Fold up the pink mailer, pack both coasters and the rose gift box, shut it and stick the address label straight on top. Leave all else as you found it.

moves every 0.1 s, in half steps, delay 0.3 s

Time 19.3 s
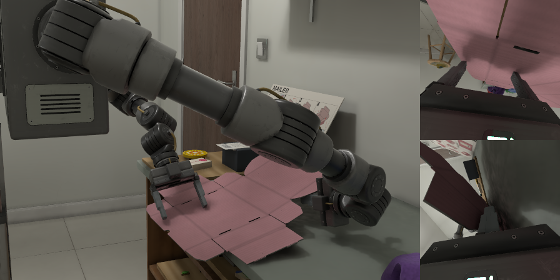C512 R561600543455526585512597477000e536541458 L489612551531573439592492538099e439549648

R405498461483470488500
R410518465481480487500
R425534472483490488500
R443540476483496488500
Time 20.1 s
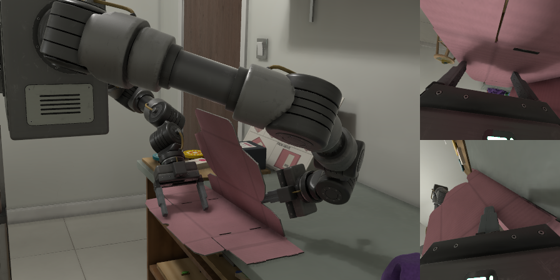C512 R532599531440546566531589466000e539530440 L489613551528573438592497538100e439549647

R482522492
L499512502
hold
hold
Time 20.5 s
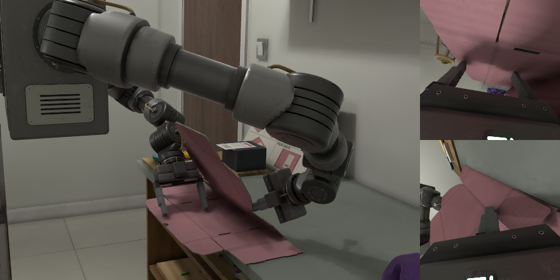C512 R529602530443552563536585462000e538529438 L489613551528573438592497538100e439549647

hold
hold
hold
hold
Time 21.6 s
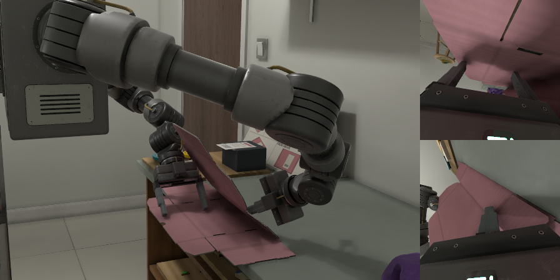C512 R528603529443553563536585461000e538530438 L489613551528573438592497538100e439549647

R500506500
R520494509506500508500
R544482519514500515500
R566482529519500519500
R574492532521500520500
R574510532521512518500
R566524529520524515500
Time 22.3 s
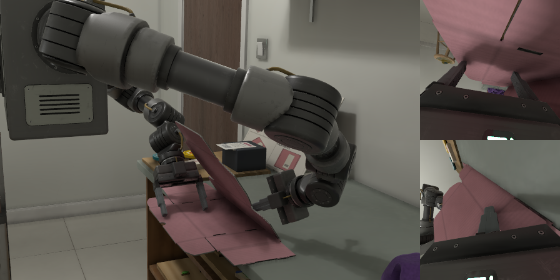C512 R534600532439544566529590468000e538531443 L489613551528573438592497538100e439549647

R547524518513524511500
hold
R509504503
hold
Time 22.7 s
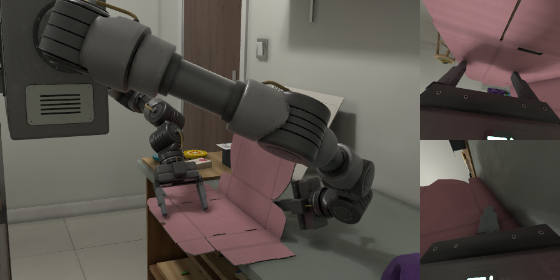C512 R545603537443529577517596476000e536540451 L489613551527573438592498538099e439549647

hold
R523486451 L519494500526500515481
R545472401 L540478499550502526461
R560462362502502501500 L576478501570502530500
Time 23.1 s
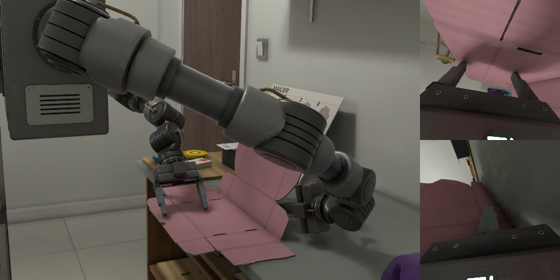C512 R546603537444528578516596477000e536541452 L489613551527573438592498538099e439549647

R543466362502504501500 L594490498572502529460
R483478389504514501500 L597498500571502528464e663394319
R420488420504522501500 L592498502566502525500e633392304
R373500439504528501500 L570506505549500517500e589410338
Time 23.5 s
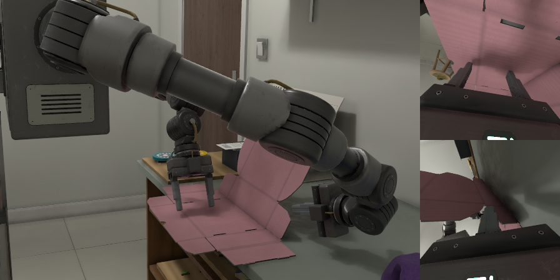C512 R555598516445528579516596477000e537535439 L500610551513594468593500536062e470533629

R360498446504532499500 L544518502527500507500e545454401
R352502449506534502500 L519528506
R350500457506534502500 L506528506
R350506463506534502500 L500520506500500500500
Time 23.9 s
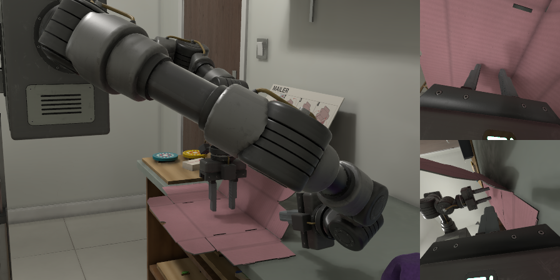C512 R536597503459526587512597477000e521538406 L514612551500600499593500536040e488518601

R352514468508536503500
R365542487508536503500
R378570517508534503500
R383592540506534502500
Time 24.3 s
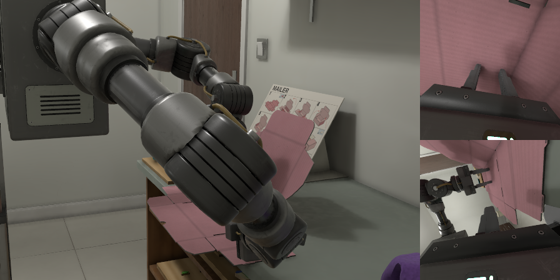C512 R508598495479522595506597478000e501538384 L515614551501600500593500536040e489519599

R386596548506534502500
R420582553504526501500
R467558565502514501500
R515530575
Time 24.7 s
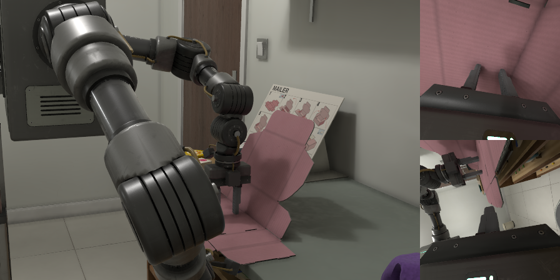C512 R486613500501518598500598482000e487555385 L515614551500600500593500536040e489519599

R535512576
R532486555493494502500
R514462526487486502500
R504442506479478499500e561444487
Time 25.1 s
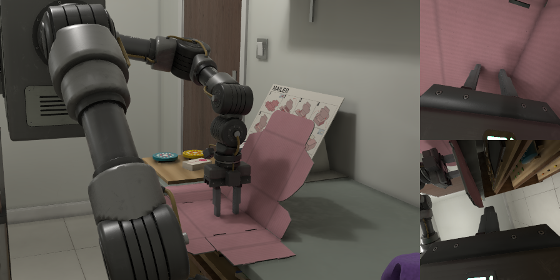C512 R484621512507517598499599483000e483568395 L515614551500600500593500536040e489519599

R507436504475474500500e572434489
R520432511466470499500e586430502
R533432515457470496500e601428520
R552440522448470491500
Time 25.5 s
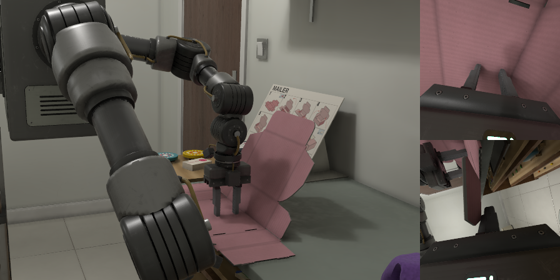C512 R486612516496528596501596472000e493561395 L515614551500600500593500536041e489519599

R567456527445472488500
R574474530447478488500
R573488527453488488500
R566504525463498490500
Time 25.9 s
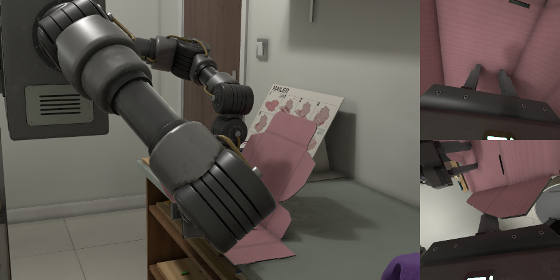C512 R493602519481556581513583446000e513548402 L515614551500600500593500536040e489519599

R557516519470502490500
R544522515477502494500
R534522512482502496500
R523516508491500497500
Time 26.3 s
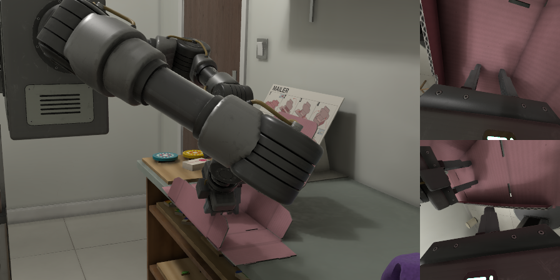C512 R504601523482576563521566428000e527541418 L515614551501600500593500536040e489519599

R513510505
hold
R508506503498502499500
hold
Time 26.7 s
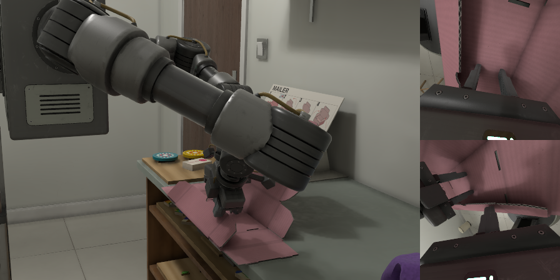C512 R508604524483581557523559423000e530540425 L515614551500600500593500536039e489519599

hold
hold
hold
hold
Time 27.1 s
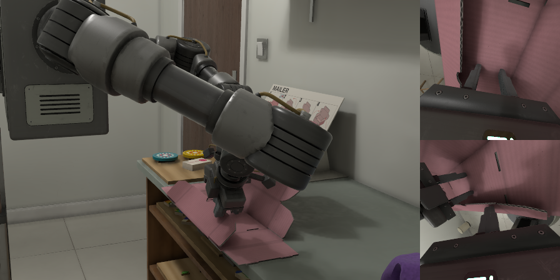C512 R508604525483581556523559422000e531540425 L515614551501600500593499536039e489519599

hold
hold
hold
hold
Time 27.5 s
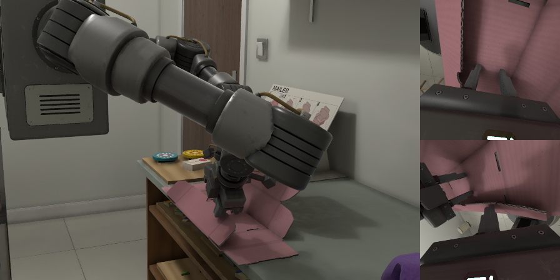C512 R508604525483581556523559422000e531540425 L515614551501600500593499536039e489519599

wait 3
R491496497509502503500
R468480487521502505500
R446478479535500510500
R434486475540500512500
R430504476544506513500 L476504509
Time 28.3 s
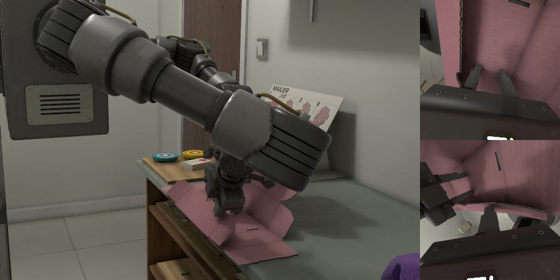C512 R506602524483578561522563426000e528541421 L515614551500600500593500536039e489519599

R432516477549516512500e400544404 L445494524
R438494466534496499500e432510426 L409492532
R445452456512464477517e490460461 L389492527e483490556
R473436457495438458500 L396498513e492484531
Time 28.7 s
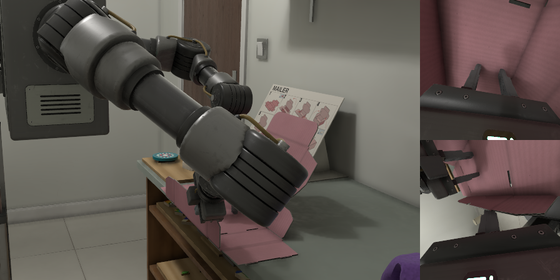C512 R494602519480557580514582445000e513548403 L511614553500600500593500536040e488519603

R507460462488428454532 L428502501
R533484465488426456500 L464502494
R543490466488426456521 L486500493499500502510
R541490467488426456500 L513500500
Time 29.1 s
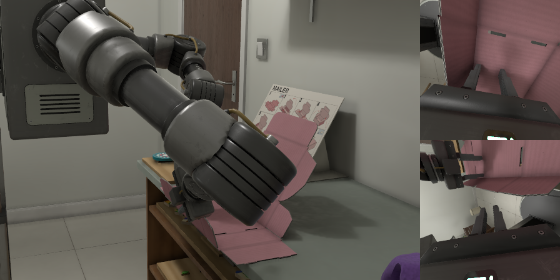C512 R487593512468560574546578457030e516540399 L493613556501600500593499536040e485517610

R540490469486428455522 L538498507500500500540
R543494473485432457500 L559498512
R546500476485442459523e549456567 L565502514
R550506477482450460500e544456564 L549510511
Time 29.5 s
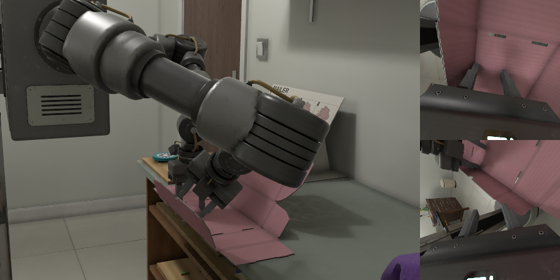C512 R495591505458575551580557483064e527531409 L494613556500600500593500536063e486517610

R552508478482458460524 L524520504
R553508480482462460500e534456562 L504520501
R551508481483464463500e530448559
R541506486486472472500e524454548
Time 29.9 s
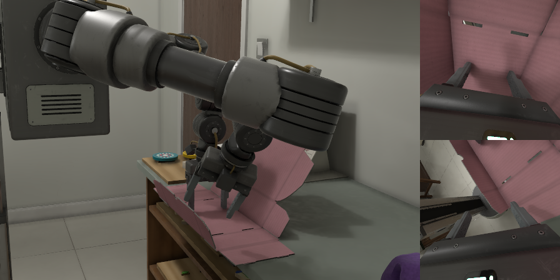C512 R504592501466590529594533508101e535523421 L503614558500600500593500536080e486517609

R523504493e512472525
hold
hold
hold
